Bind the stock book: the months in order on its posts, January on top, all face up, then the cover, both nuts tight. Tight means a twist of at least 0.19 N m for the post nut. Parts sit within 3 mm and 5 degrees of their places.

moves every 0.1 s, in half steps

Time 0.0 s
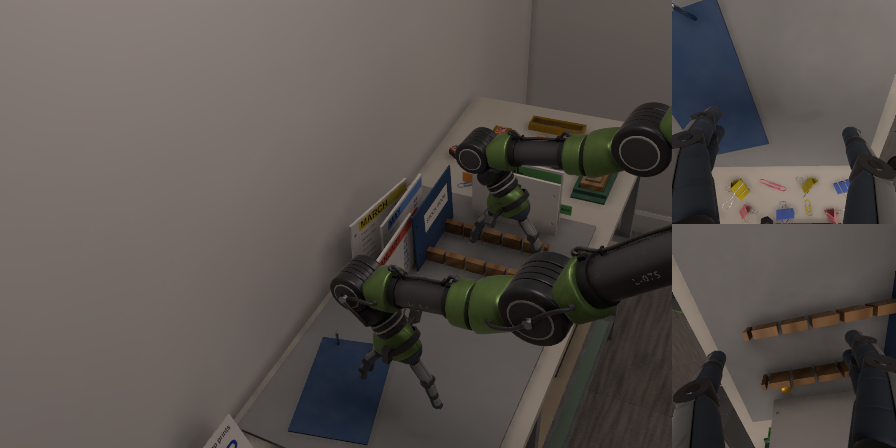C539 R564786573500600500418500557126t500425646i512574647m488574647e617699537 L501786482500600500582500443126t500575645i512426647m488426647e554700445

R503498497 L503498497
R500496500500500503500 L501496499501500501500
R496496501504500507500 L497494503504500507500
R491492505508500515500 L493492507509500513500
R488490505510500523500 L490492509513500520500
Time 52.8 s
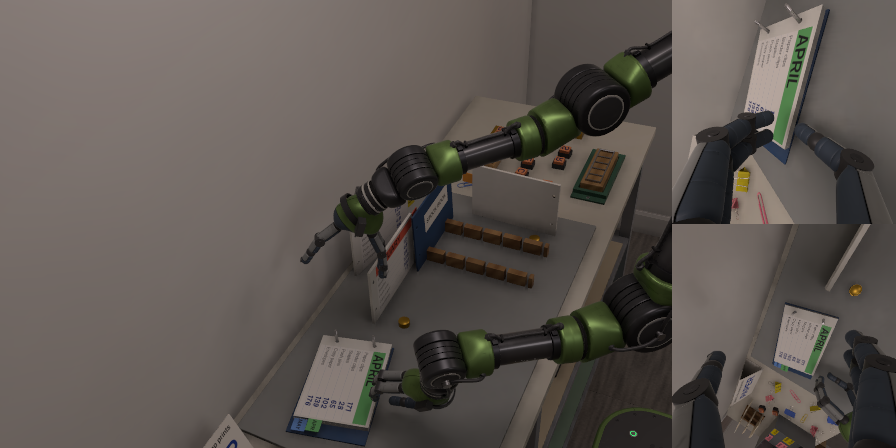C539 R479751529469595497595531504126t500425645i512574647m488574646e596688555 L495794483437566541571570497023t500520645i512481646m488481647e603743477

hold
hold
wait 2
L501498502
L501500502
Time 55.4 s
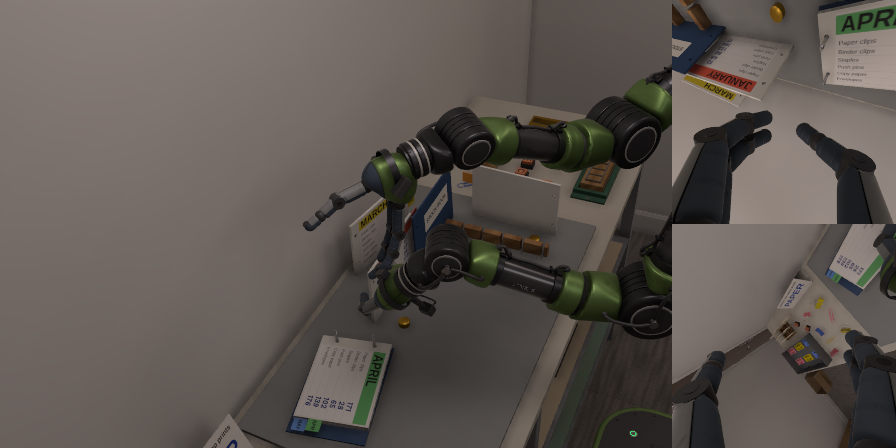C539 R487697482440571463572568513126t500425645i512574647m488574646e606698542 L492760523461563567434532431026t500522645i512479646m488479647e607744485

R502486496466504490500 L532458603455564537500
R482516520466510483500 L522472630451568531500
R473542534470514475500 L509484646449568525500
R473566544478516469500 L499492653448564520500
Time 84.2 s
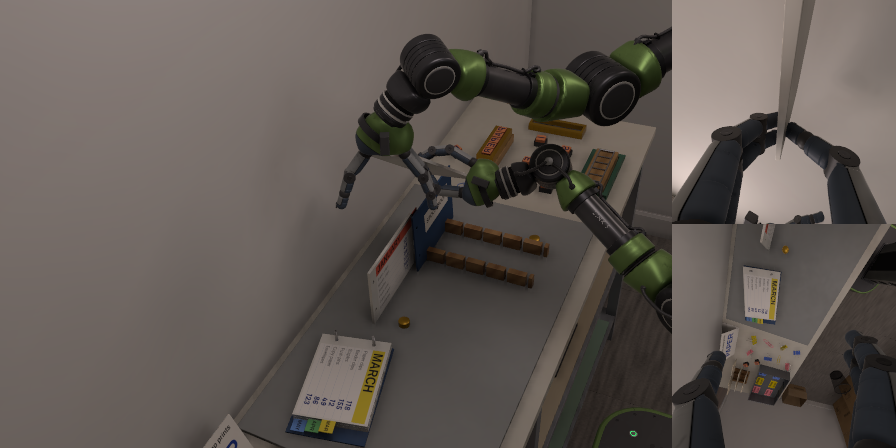C539 R501698507496599485600504498126t500425645i512574647m488574646e595677545 L520722561411480541460577450000t500508644i512492646m488491647e627746483

R485482513506486508500 L437524361526472501500
R477490516504490512500 L436524359524470503500
R471504521502494513500 L437528358524470503500
R465516523500496514500 L439532359522470504500
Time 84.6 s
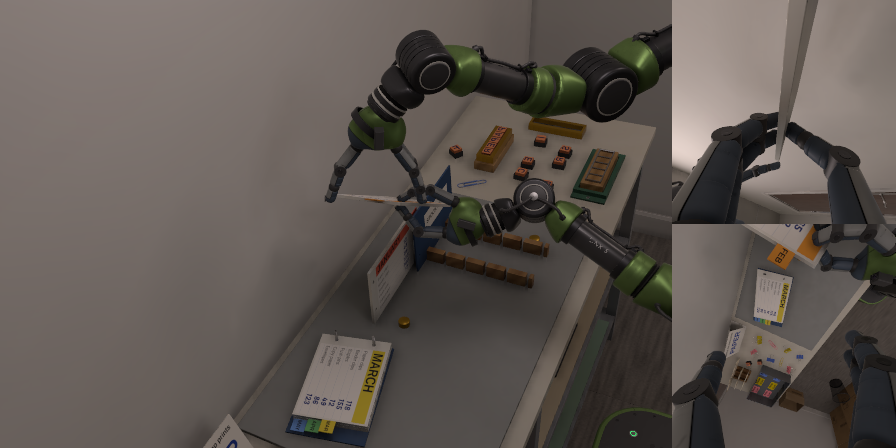C539 R496697510490599487599510504126t500425645i512574647m488574646e594676546 L508727535406474522467583455000t500508644i512492646m488490647e632746479

R458530528500498514500 L440538361521470505500
R456546531502500516500 L439546364521472505500
R456570534504502516500 L441560370521474505500
R457590536507502517500 L443574376521478502500
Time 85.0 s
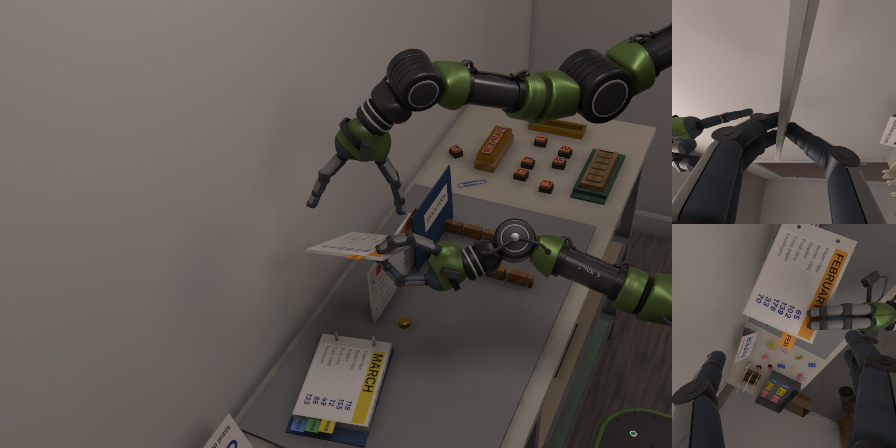C539 R487706515482598489598519504126t500425645i512574647m488574646e594678549 L497736510405470503471588461000t500508644i512492646m488490647e633746479

R461614538509500516500 L447588388523482501500
R468628541510498515500 L451600397522484499500
R481640538511496512500 L458606414523488498500
R491642536511494512500 L466608428522492496500
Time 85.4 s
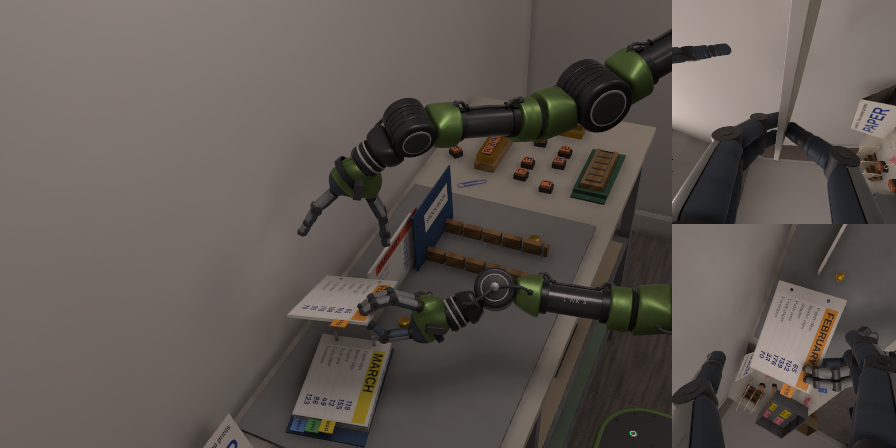C539 R481729522474597495596526507126t500425645i512574647m488574646e595684552 L488754492405471491475592471000t500508644i512492646m488490647e630746481

R504646534513492511500 L475608441524496495500
R513646532514492510500 L482612447523498494500
R517630527512492506500 L489606457521498495500
R520604520509492506500 L494594467518498494500
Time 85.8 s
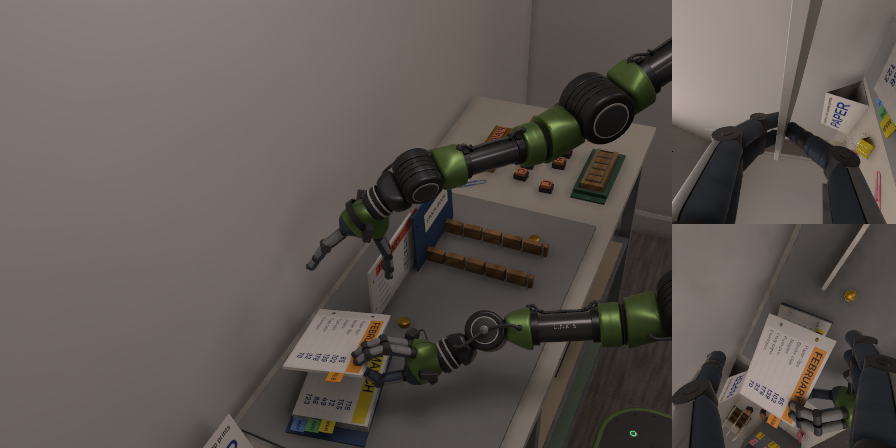C539 R482754527470595501594530514126t500425645i512574647m488574646e598692554 L484773483404475486478596482000t500508644i512493646m488490647e625746482

R515564514505494504500 L499568481512500496500m500520489
R513532508 L501544492
L502520499
hold
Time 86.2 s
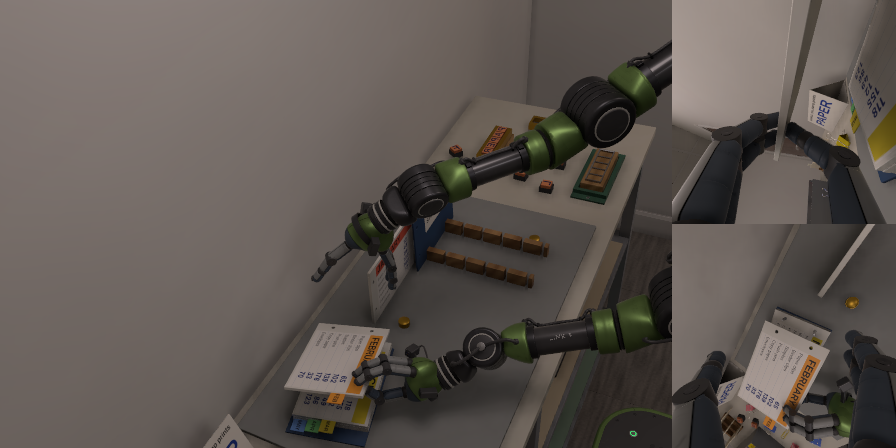C539 R483760528469595502594531516126t500425645i512574647m488574646e599695555 L484781481404477485479597486000t500508644i512493646m488490647e622746483

R506496501
L503496500503500500500
hold
hold
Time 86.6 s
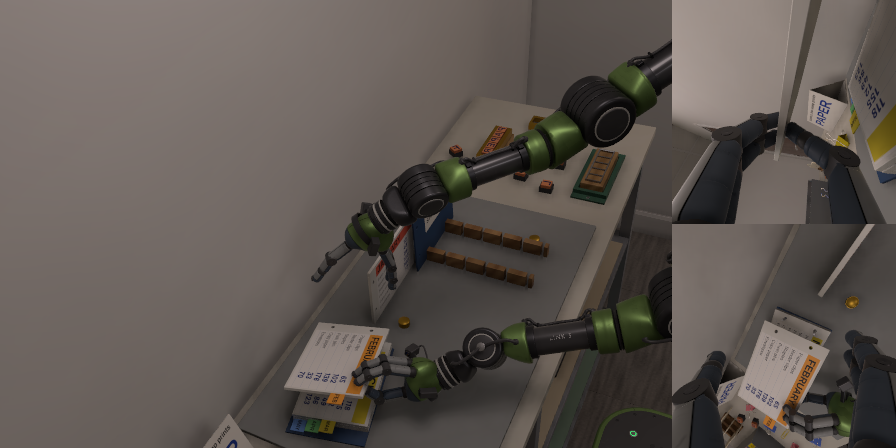C539 R483760528469595502594531516126t500425645i512574647m488574646e599694555 L484781481404477485479597487000t500508644i512493646m488490647e622746483

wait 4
L504496502
hold
hold
Lt500482491m500521490
hold
hold
